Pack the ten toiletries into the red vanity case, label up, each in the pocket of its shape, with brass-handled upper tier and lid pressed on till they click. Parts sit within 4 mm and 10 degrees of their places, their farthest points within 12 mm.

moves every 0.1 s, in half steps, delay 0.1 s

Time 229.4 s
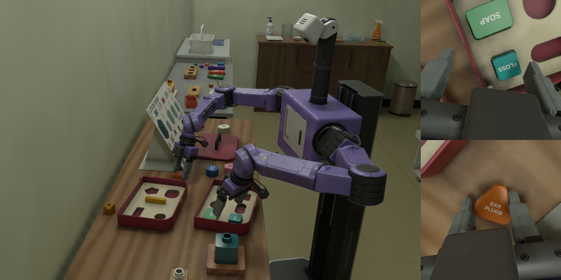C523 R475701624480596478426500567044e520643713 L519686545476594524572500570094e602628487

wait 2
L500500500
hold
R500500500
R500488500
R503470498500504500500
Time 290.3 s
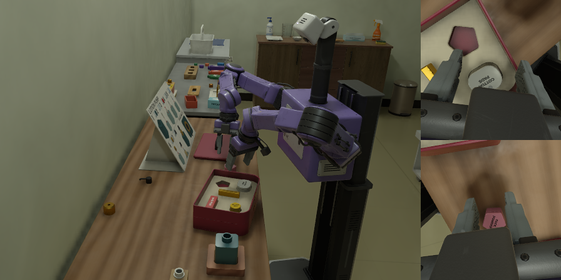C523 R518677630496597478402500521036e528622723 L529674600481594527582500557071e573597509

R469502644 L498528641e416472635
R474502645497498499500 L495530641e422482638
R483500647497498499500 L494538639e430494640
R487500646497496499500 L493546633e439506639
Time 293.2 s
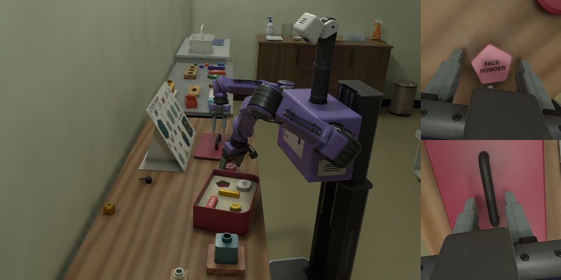C523 R514687707496596471401500514036e594647751 L525700645481594528582500557071e545601562

L498504501
hold
hold
L500502500500500500492
R500500500
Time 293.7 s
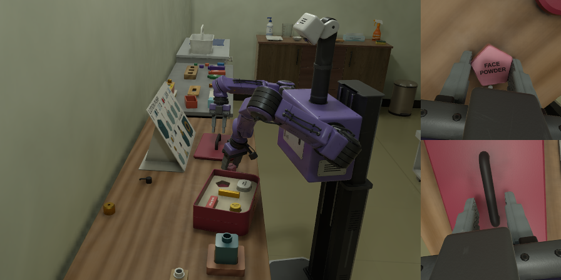C523 R514687707496596471401500514036e594647751 L525701646481594528582500557048e545601562

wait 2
L500488500500498500500
L499468498500496500500
L497432492500490500500
L495402482500486500500e529454460
L493382459500480500500e539446439
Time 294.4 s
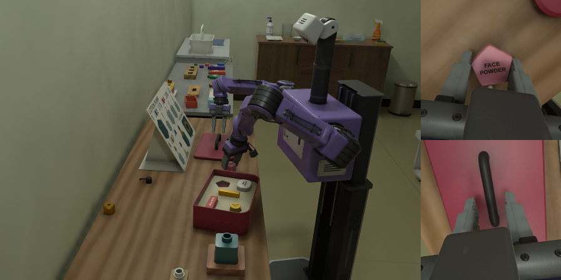C523 R514687707496596471401500514036e594647751 L525697645480594528581500558048e546599561

L491382437500478500500e546446420
L485398407500476500500e552452403
L483420385499476498500e554464392
L481450367499476498500e555478386
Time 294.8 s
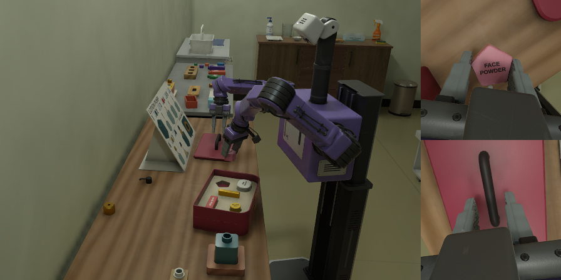C523 R514687707496596471401500514036e594647751 L523678635477594525573500568048e555589545

L479472357499476498500e557492385
L479490352499476498500e558502387
L478498350499476498500e558510391
L480510361499476498500e554518403
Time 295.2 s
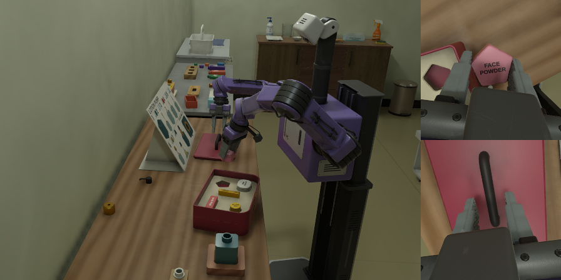C523 R514687707496596471401500514036e594647751 L519673614474594522564499577048e564589527

L482520379498478501500e546520420
L487530413498484501500
L493530445497488499500
L497524473
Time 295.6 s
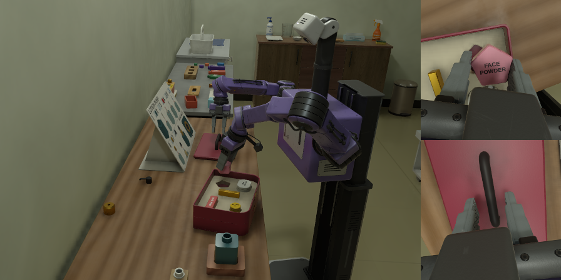C523 R514687707496596471401500514036e594647751 L517675597472594520556499583048e569591518

hold
hold
hold
hold
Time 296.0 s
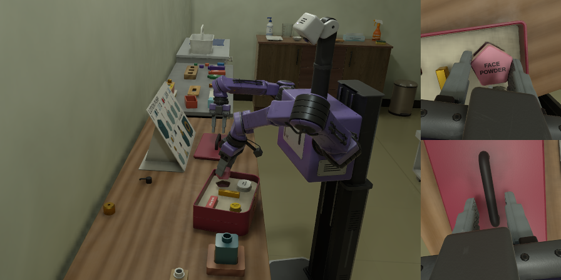C523 R514687707496596471401500514036e594647751 L516678594472594518554500584048e569592517

L500512500
L501524497
L501536497501500502500
L501540497
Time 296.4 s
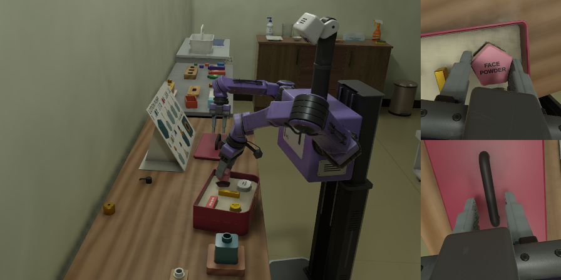C523 R514687707496596471401500514036e594647751 L516680594472594518554500584048e569592517

L501538497
L502534499
L502528499
L501524502e487514501
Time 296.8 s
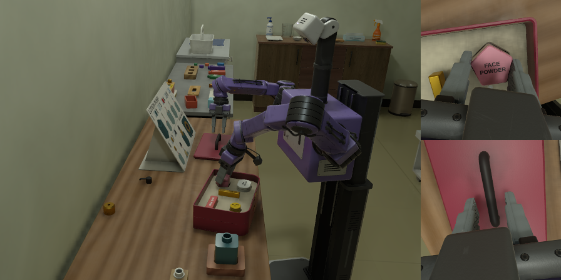C523 R514687707496596471401500514036e594647751 L516686593471594518554500584048e566593518

L500518500e490512499
L500514500500502500510
L499508498500500500508
hold
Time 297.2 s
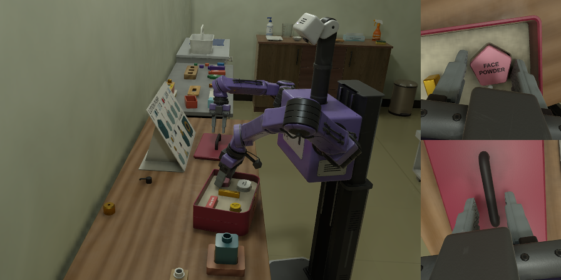C523 R514687707496596471401500514036e594647751 L516689593471594518554500584057e564595518

L500502500500500500500
hold
hold
R501514494 L502484499
R501528490500502500500 L502464499
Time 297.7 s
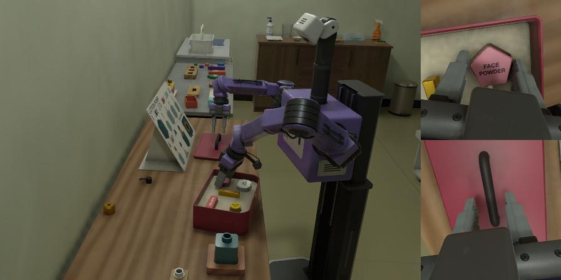C523 R514687707496596471401500514036e594647751 L516689593471594518554500584056e564595518

R500542486 L501426497
R500546486 L501394494500500500538e550476478
R500540486 L502370484e562478467
R501532490 L504360469e571486459
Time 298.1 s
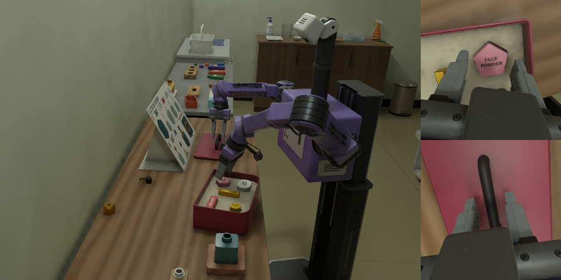C523 R514694705496596471401500515036e594647751 L516676593471594518554500584086e571592515

R500520493 L505364445e581496448
R500510496500500500464 L507374422e585510440
R501506497 L509400406
R501504497 L509426399
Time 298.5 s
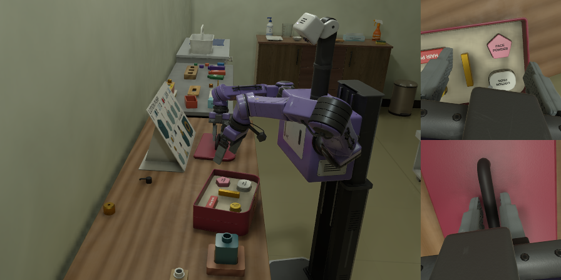C523 R514697704496596471401500515014e594647751 L517656583471594519554500584094e584592507

L507456415
L504476436
L502490463
L500496481
